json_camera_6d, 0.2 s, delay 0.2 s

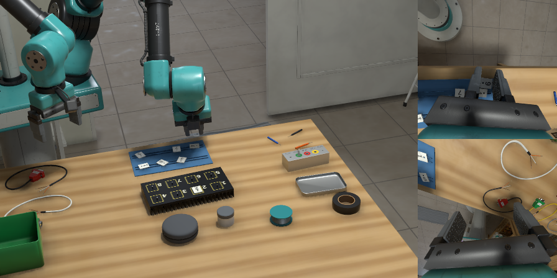R -360 -29 1658, 5 86 51, -68 40 -62, 94. L -40 -31 1845, 4 54 84, 99 -12 3, 25. Camera 947, -5 -86 -51
{"right": {"position": [-0.360, -0.029, 1.658], "rotation": [0.733, 0.314, -0.603, -0.678, 0.402, -0.615], "gripper": 0.094}, "left": {"position": [-0.040, -0.031, 1.845], "rotation": [-0.114, -0.832, 0.544, 0.993, -0.116, 0.030], "gripper": 0.025}}

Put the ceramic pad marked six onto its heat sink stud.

{"right": {"position": [-0.360, -0.029, 1.658], "rotation": [0.733, 0.314, -0.603, -0.678, 0.402, -0.615], "gripper": 0.094}, "left": {"position": [-0.042, -0.032, 1.786], "rotation": [-0.502, -0.687, 0.526, 0.860, -0.329, 0.391], "gripper": 0.022}}
